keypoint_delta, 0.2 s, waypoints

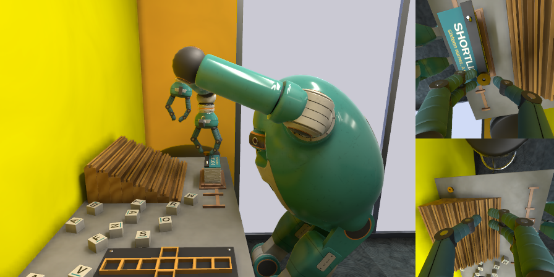R -128 211 1205, -17 99 0, 99 17 1, 11, tips 0 -15 145, 12 13 146, -12 14 146. L -7 314 1066, 0 100 -1, -96 0 27, 28, tips 0 23 145, 12 -22 146, -12 -22 146. Base. Camera 414, 0 24 97, 100 1 0

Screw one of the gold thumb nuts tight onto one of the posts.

R500500501t500501500i500499500m500500500 L500500500509500461489501536t500500500i500500500m500500500 B500500500
